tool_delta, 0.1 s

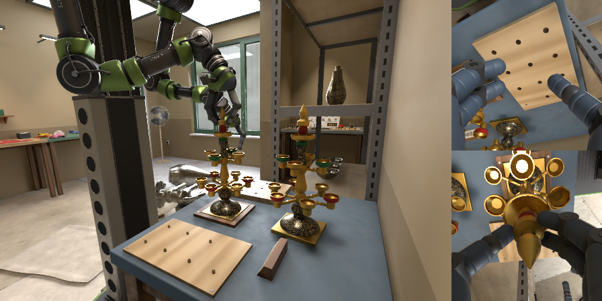R -10 35 659, -1 100 1, -84 -1 54, 21, tips 0 -20 144, 12 18 146, -12 19 146. L 30 165 912, 10 98 -18, 88 0 48, 40, tips 0 29 145, 12 -28 147, -12 -28 146. Base. Camera 333, -1 19 98, 100 3 0

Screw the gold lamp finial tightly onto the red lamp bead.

R500499499501500571485t500509498i500493498m500492498 L500500500500500500501i500500500m500500500 B500500500
